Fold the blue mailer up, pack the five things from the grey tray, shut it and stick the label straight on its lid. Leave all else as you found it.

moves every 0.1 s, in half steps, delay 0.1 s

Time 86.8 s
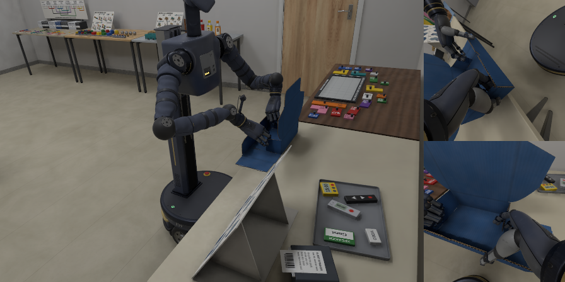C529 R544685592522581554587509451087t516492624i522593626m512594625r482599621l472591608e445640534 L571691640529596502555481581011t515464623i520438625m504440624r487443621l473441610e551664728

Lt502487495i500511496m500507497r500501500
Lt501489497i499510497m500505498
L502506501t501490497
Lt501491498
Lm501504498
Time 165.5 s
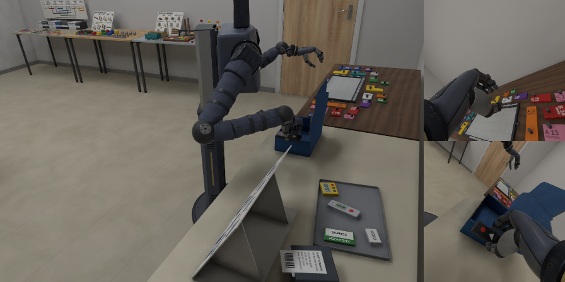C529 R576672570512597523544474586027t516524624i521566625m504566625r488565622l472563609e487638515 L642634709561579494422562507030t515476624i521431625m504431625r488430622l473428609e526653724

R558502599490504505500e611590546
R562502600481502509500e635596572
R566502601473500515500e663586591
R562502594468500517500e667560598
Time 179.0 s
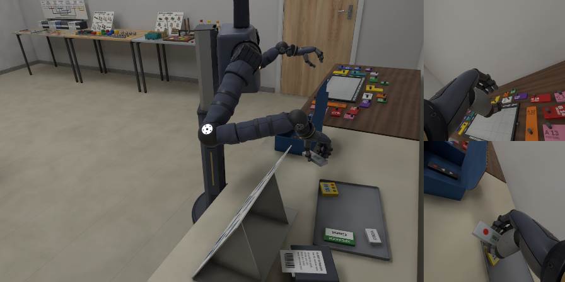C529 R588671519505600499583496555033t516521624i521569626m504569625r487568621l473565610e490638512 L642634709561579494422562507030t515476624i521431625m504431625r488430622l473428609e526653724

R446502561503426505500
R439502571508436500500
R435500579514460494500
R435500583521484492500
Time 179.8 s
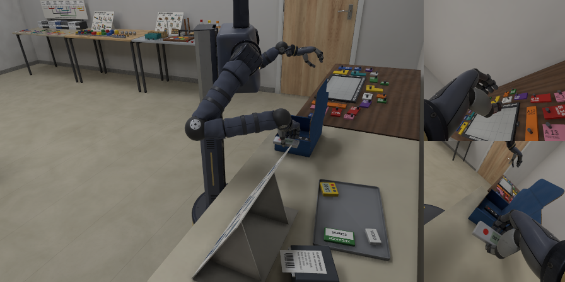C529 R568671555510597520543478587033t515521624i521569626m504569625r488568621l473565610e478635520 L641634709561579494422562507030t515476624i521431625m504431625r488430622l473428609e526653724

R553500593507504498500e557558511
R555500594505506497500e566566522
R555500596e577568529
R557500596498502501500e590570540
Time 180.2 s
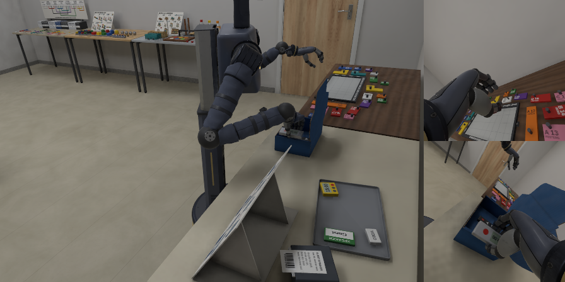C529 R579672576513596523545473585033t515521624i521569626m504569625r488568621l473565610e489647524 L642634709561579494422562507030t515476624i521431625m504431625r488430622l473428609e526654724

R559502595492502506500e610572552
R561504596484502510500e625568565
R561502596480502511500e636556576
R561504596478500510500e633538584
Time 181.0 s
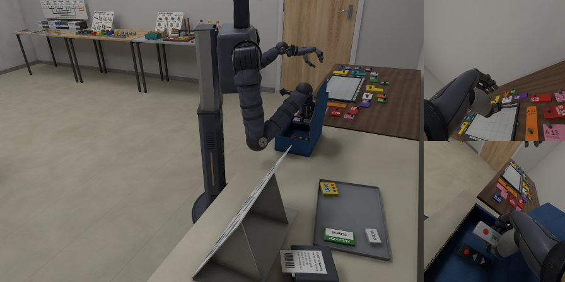C529 R603679615500600500548500588033t515521624i521569626m504569625r488568621l473565610e537667549 L642635709561579494422562507030t515476624i521431625m504431625r488430622l473428609e526654724

R505576497500500500500
R499546496
R499532498
R499530498t499517496i499490497m500495498r500498500
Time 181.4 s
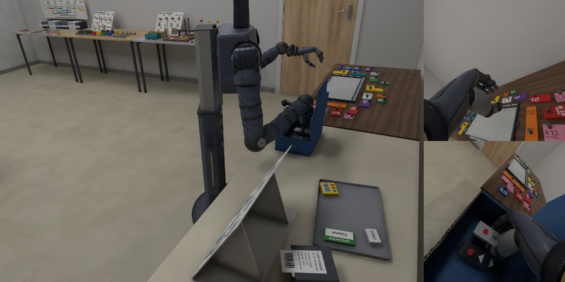C529 R605694615500600499548501588033t515521624i521569626m504569625r488568621l473565610e535667548 L641634709561579494422562507030t515476624i521431625m504431625r488430622l473428609e526653724

R499518498t500506499i500497499m500498499r500499500
Rt500499500i500501500m500501500r500501500l500501500
Rt500498500i500502500m500502500r500502500l500503500
Rt500497500i500503500m500503500r500504500l500504500
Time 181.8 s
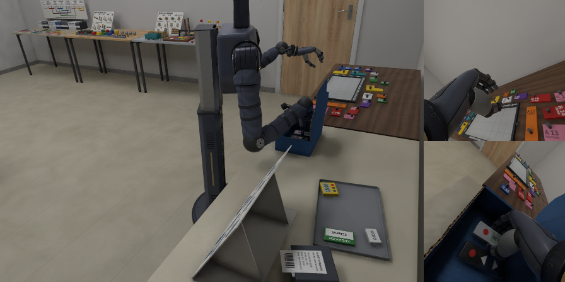C529 R605697615500600500548501588036t515519625i521571626m504570625r488569621l473566610e534667547 L641634709561579494422562507030t515476624i521431625m504431625r488430622l473428609e526653724

Rt500496500i500504500m500504500r500505500l500505500
Rt500495500i500506500m500508500r500506500l500512500
Rt500497500m500508500
Rt500499500r500503500
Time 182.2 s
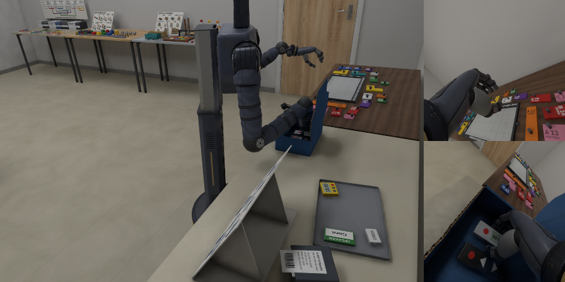C529 R605697615500600500548501588047t515515625i521577626m504577625r488576621l472578610e534667547 L641634709561579494422562507030t515476624i521431625m504431625r488430622l473428609e526653724

Rm500503500
Rt500501500
Ri500499500
hold
Rt500501500m500500499
hold
R500492500t500501500m500499500
R499452502
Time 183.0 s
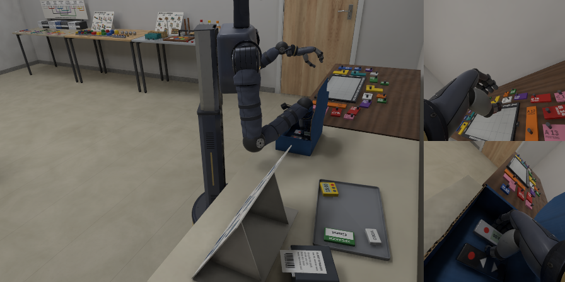C529 R605697615500600500548501588046t515516625i521577626m504578625r488577621l473580610e534667547 L642634709561579494422562507030t515476624i521431625m504431625r488430622l473428609e526653724

R496410501501500498500
R487396488503500497500m500499500
R474406467507500496500m500499500e501496484
R458438437514500494500e450492452
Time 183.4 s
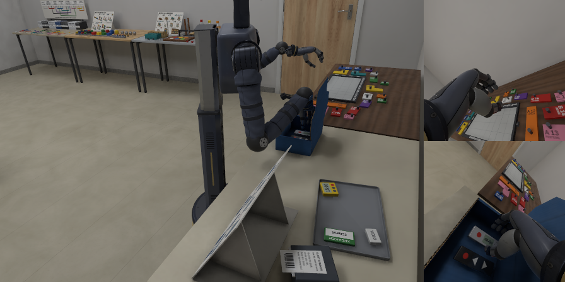C529 R603678613502600502548498588046t515516625i521576626m504578625r488577621l473580610e537667546 L642635709561579494422562507030t515476624i521431625m504431625r488430622l473428609e526654724

R444472414519500491500e398478417
R438492402522500490500e367458402
R436498399522500488500t500496500i500504500m500504500r500504500l500504500e355438404
R438500400517500491500t500488500i500513500m500512500r500513500l500509500e363420413
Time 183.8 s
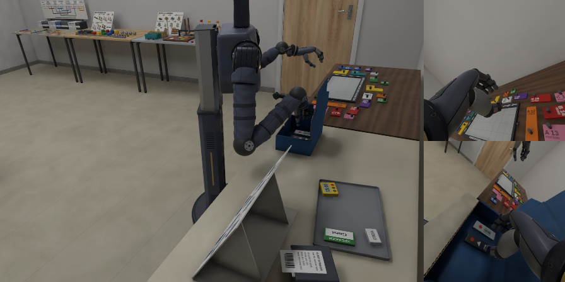C529 R591672595509598516547481586045t515516625i521577626m504577625r488577621l473580610e511658527 L641634709561579494422562507030t515476624i521431625m504431625r488430622l473428609e526654724

R441500403512500495500t500482500i500518500m500517500r500517500l500514498e382408427
R443500404505498497500r500514500e400406443 L499500502
R444502402498496499500m500507500r500507500l500507497e414410460
R444502400495496503500e425418478 L500500500
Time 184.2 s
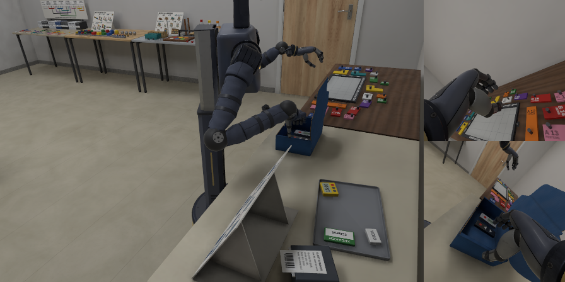C529 R580671577513596524546473585078t515500625i521594626m504593625r488594622l473592608e492643516 L641634709561579494422562507030t515476624i521431625m504431625r488430622l473428609e526653724

R449502399494496505500e436430491
R462500397490496505500
R482500394486496506500e488476490
R516502398480496511500e531502474
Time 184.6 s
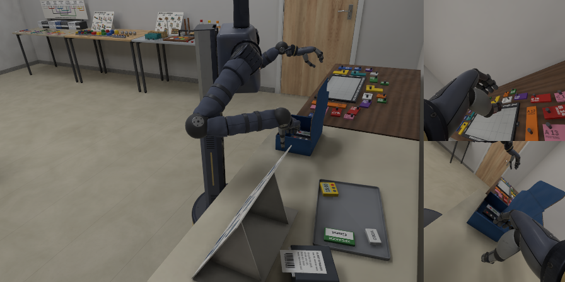C529 R569671555510597520543477587082t515498625i521595626m504595625r488596622l473594607e479628513 L641634709561579494422562507030t515476624i521431625m504431625r488430622l473428609e526653724

R548502404476500511500e564500448
R569500410478520510500e561494449 L502500499
R574500422485546508500
R566498439493566502500
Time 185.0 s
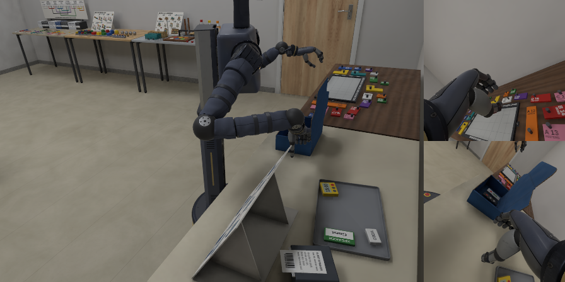C529 R579671532503600504552495585082t515498625i521595626m504595625r488596622l473594607e490628504 L642634709561579494422562507030t515476624i521431625m504431625r488430622l473428609e526654724

R558498453499578496500
R551500461502582494500
R544502465502582494500
R536504469504582495500e499556552
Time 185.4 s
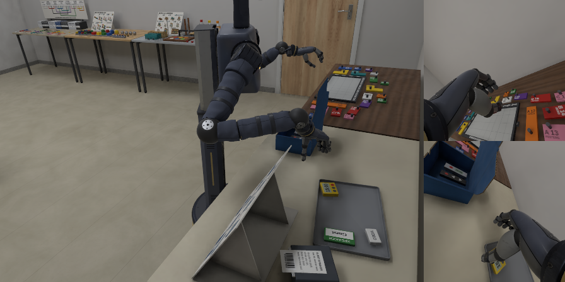C529 R591671522505600501590495543082t515498625i521595626m504595625r488596622l473594607e490635509 L641634709561579494422562507030t515476624i521431625m504431625r488430622l473428609e526654724

R530504471504582495500e509568561
R523506471501582496500e520572566
R519506472502584499500e534572569
R514508473502584501500e548570571
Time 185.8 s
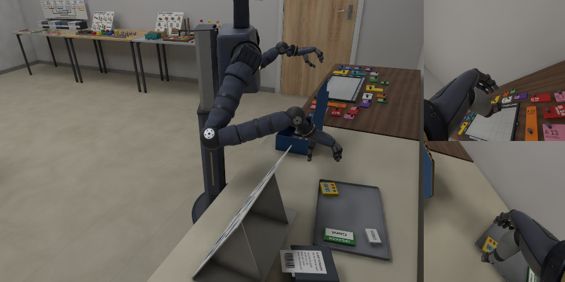C529 R597672515508600499598492483082t515498625i521595626m504595625r488596622l473594607e494649523 L641634709561579494422562507030t515476624i521431625m504431625r488430622l473428609e526654724

R510510474501582502500
R506512475503582503500
R504512474503582503500
R502514473503582503500
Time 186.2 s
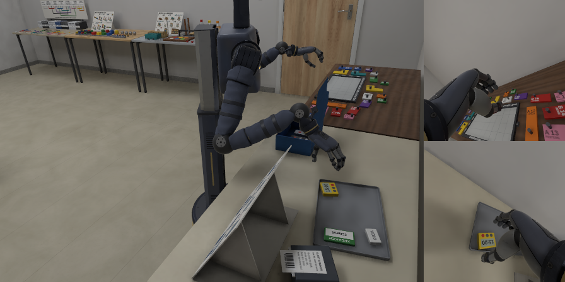C529 R599673509506600498575494435082t515498625i521595626m504595625r488596622l473594607e504659533 L642634709561579494422562507030t515476624i521431625m504431625r488430622l473428609e526654724

R501514475503582505500
R501514475505582506500
R501512475505578506500e588512528
R501510482503562505500e568504516
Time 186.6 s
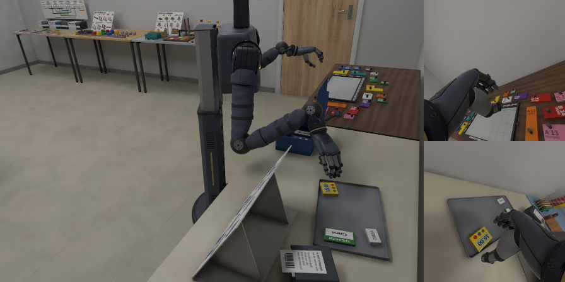C529 R599676503502600499516499401082t515498625i521595626m504595625r488596622l473594607e527667545 L642634709561579494422562507030t515476624i521431625m504431625r488430622l473428609e526653724

R499508489501542502500
R499504496501520502500
hold
R500500500
